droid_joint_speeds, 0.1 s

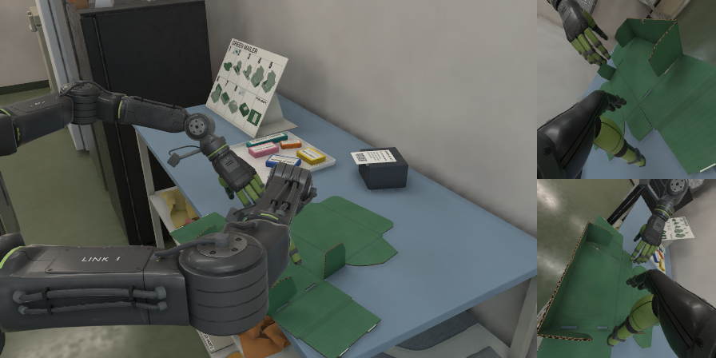R joints 91 33 -99 84 105 -45 -44, 562 -68 865, 23 -4 -97, 12 99 -2, 96, tips 15 -12 123, 21 103 125, 4 106 126, -13 107 122, -28 104 102. L joints 83 45 -97 80 109 -42 -62, 582 179 818, 29 5 -96, -16 99 0, 96, tips 15 12 123, 21 -105 125, 4 -106 125, -13 -106 122, -28 -104 102. Torso joints 343. Base. Camera 190 -745 1437, 39 78 -48, 88 -47 -3

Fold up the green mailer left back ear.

[0.16, 0.35, -0.23, 0.38, -0.55, 0.17, 0.96, 0.00, 0.000, 0.000, 0.000, 0.000, 0.000, 0.000, 0.000, 0.000, 0.000, 0.000, 0.000, 0.000, 0.000, 0.000, 0.000, 0.02, 0.33, -0.06, 0.42, -0.12, 0.00, 0.29, 0.00, 0.000, 0.000, 0.000, 0.000, 0.000, 0.000, 0.000, 0.000, 0.000, 0.000, 0.000, 0.000, 0.000, 0.000, 0.000, 0.000, 0.000, 0.000, 0.00]
